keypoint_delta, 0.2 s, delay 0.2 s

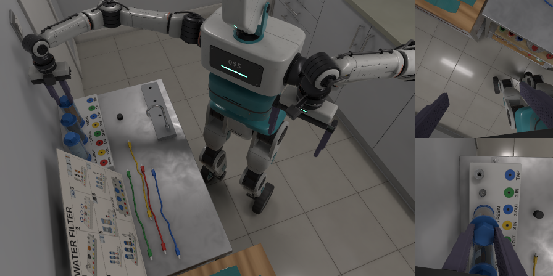R -554 926 847, 0 100 0, 97 0 23, 35. L 243 733 520, 0 100 0, -84 0 55, 128. Base. Camera 1962, 0 81 58, 100 0 0

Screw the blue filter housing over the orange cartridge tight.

R499500500489500502512500499 L500500500 B500500500
